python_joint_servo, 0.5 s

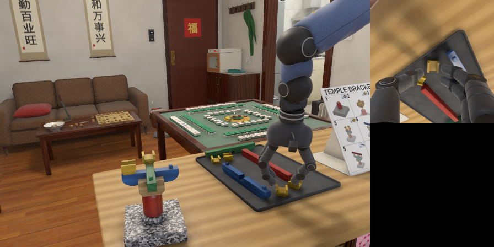R joints 105 21 -120 118 -66 -8 127, 662 -51 60, 16 -6 -99, 55 84 4, 39, tips 0 -31 176, 15 30 178, -15 30 178. Torso joints 691. Base. Camera 61 411 430, 92 -28 -27, -30 -95 -4
arm.servo_j([1.828, 0.365, -2.091, 2.057, -1.157, -0.139, 2.222])
arm.gripper.move(0.039)
arm.move_thumb(0.000, -0.031, 0.176)
arm.move_index(0.015, 0.030, 0.178)
arm.move_middle(-0.015, 0.030, 0.178)
torso.move(0.691)
base.move(0.000, 0.000, 0.000)

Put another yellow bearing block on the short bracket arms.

arm.servo_j([1.823, 0.305, -2.133, 2.064, -1.181, -0.231, 2.278])
